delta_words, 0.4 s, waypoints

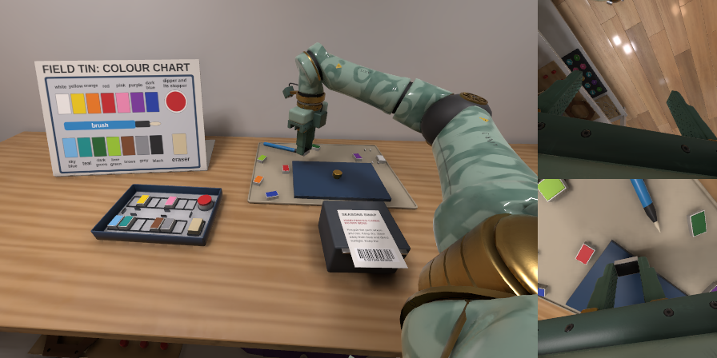R 101 307 546, 0 100 2, 67 -1 74, 29. L -340 263 -187, 2 100 -2, -69 0 -72, 110. Base. Head -46 37. Camera 369, 0 61 79, 100 0 0

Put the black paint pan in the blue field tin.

R left 113 up 9 near 93 tipnear 1 ccw 15 close 28 L right 0 B500500500
